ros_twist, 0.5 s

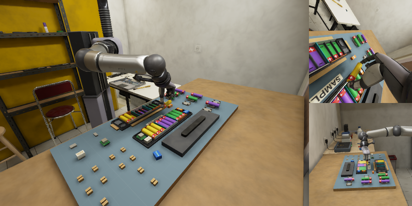R 424 -448 83, 0 -1 -100, 48 88 -1, 41, tips 13 4 105, 12 77 105, 5 38 53, -8 36 47. Base. Camera 420 -1004 350, -8 90 -44, 100 7 -4

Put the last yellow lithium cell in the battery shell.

twist: {linear: {x: -0.167, y: -0.030, z: -0.004}, angular: {x: -0.01, y: 0.00, z: 1.56}}
gripper: {position: 0.025}
thumb: {thumb_x: 0.000, thumb_y: 0.000, thumb_z: 0.000}
index: {index_x: 0.000, index_y: 0.000, index_z: 0.000}
middle: {middle_x: 0.000, middle_y: 0.000, middle_z: 0.000}
ring: {ring_x: 0.000, ring_y: 0.000, ring_z: 0.000}
cmd_vel: {linear: {x: 0.000, y: 0.000}, angular: {z: 0.000}}
